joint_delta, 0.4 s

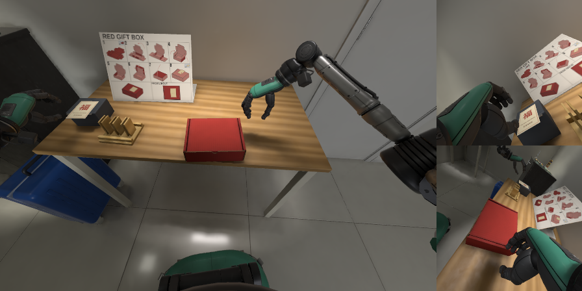R joints 70 45 -48 80 93 -83 -44, 568 -207 893, -9 -1 -100, 33 94 -4, 36, tips 15 21 124, 21 72 125, 4 73 125, -12 73 122, -27 75 109. L joints 38 75 -41 81 53 10 25, 652 489 908, 74 -6 -67, -67 6 -74, 36, tips 15 -22 124, 21 -73 126, 4 -72 125, -13 -73 121, -28 -75 109. Torso joints 204. Base. Camera 157 -11 1246, 63 -9 -77, -12 -99 2

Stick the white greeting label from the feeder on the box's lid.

R501499500499500500500501t500500500i500500500m500500500r500500500l500500500 L455436526437497603456493t500496499i500503499m500500500r500503500l500503500 B500500500
